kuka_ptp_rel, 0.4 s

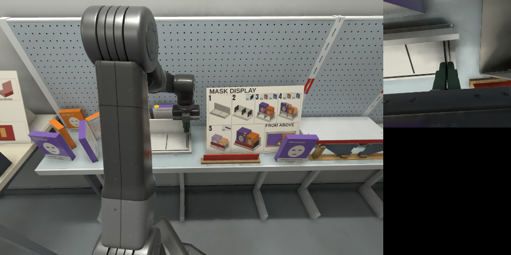R joints 41 38 84 0 58 -6, 395 -383 97, 0 0 -100, -57 -82 0, 2. Torso joints 385. Base. Head -36 42. Camera -101 -51 653, 60 -43 -67, -59 -81 0

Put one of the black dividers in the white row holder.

PTP_REL {A1 0.70, A2 0.86, A3 -0.14, A4 0.00, A5 -0.72, A6 -0.69}
GRIP(0.0)
